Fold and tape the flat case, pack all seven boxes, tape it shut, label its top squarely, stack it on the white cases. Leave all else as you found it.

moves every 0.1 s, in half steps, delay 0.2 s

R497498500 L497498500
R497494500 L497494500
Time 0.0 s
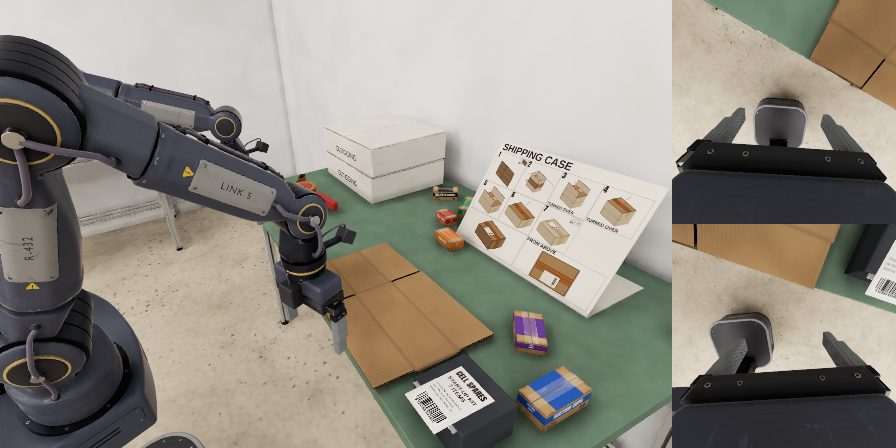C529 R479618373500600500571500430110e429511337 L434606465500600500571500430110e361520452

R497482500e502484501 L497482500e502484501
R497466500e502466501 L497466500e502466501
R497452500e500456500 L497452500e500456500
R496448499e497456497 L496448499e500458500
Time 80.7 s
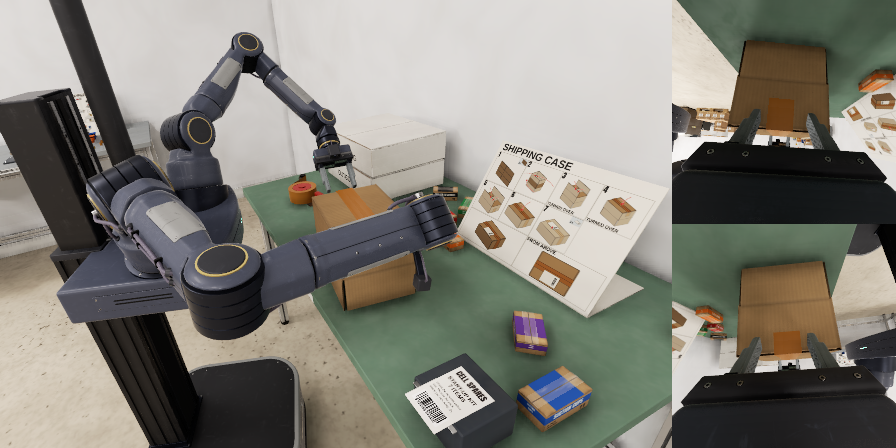C529 R516611424480564574404500473066e459570343 L494611507520564426597500526066e428520571

R491546521 L501546470
R490542528 L506542471
R490530528 L506530474
R491518524 L505518478
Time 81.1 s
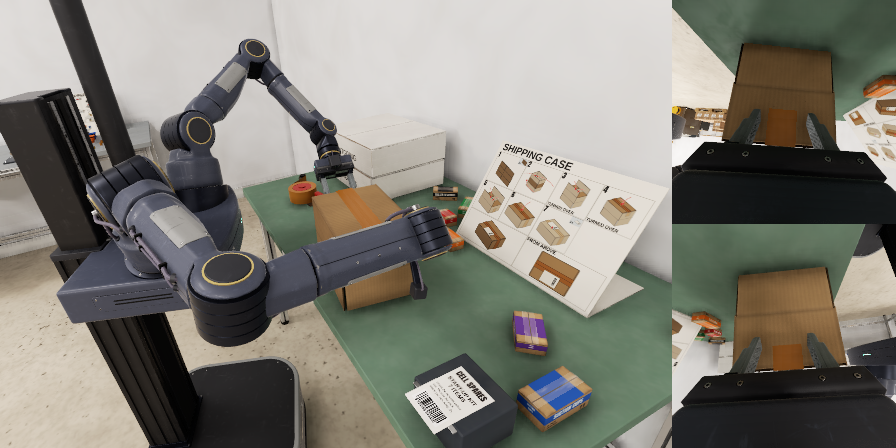C529 R515618427480564574404500473066e460573344 L494618502520564426596501527066e432525572

R493506518 L503506484
R494502511 L502502488
R494500511 L502500488
hold
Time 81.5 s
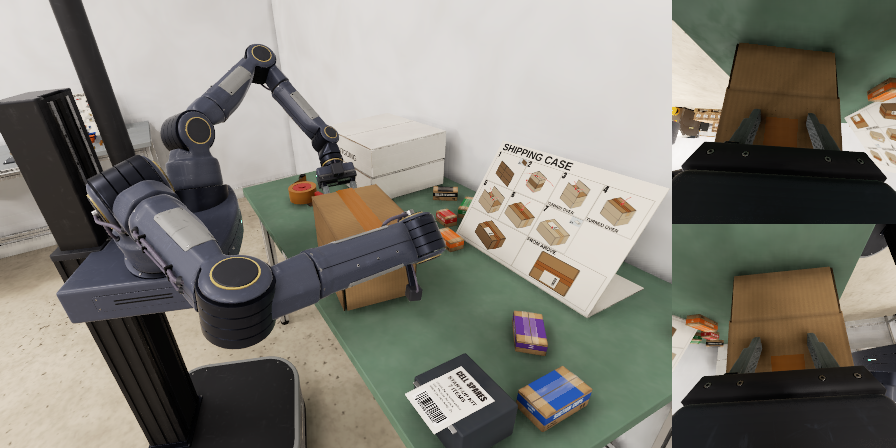C529 R514622431480565574404500474066e461575345 L495622498520565426596500527066e436529571

hold
R495500506 L499500494498500499500
R497500500 L498500499
R500494487 L496500505
R506486471 L496500507
R510472459 L495498506
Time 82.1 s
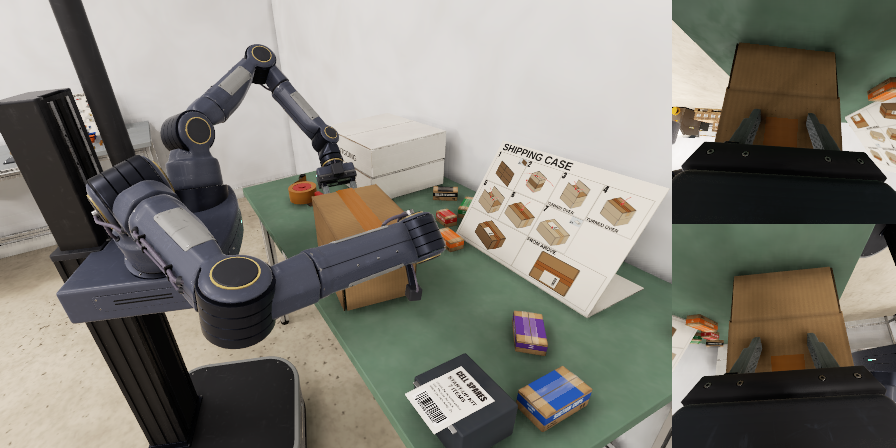C529 R514622431480565574404500473066e460576345 L495622498520564426596500527066e436529572

R512462458
R506474471
R502490488
hold
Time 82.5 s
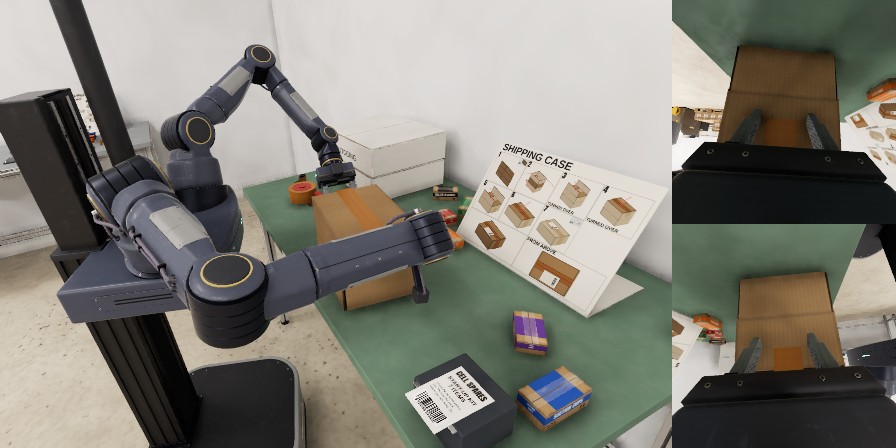C529 R516616423480564574404500474066e459572343 L495622499520564426596500527066e436529572

hold
R497498500
R500500500
R506506499496504499500
R514516501490508497500
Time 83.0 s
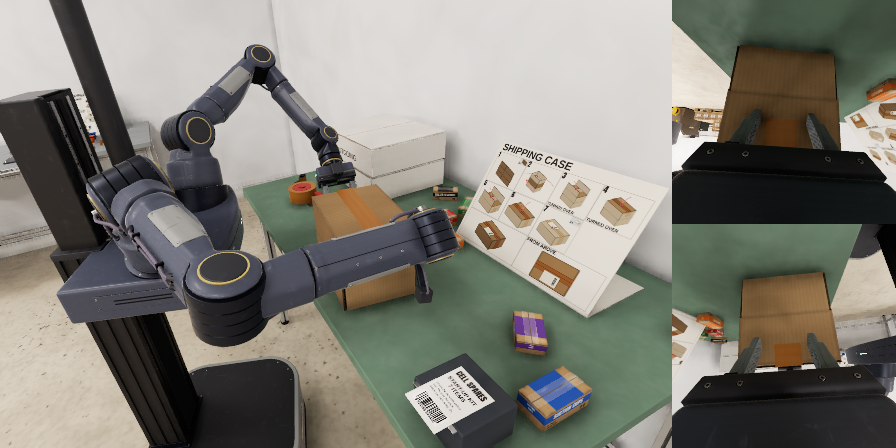C529 R517616422480564574404500473066e459572343 L495622499520564426596500527066e435529572

R526524500485512493500
R537532499479516491500
R547534497476520488500
R556536495473524483500
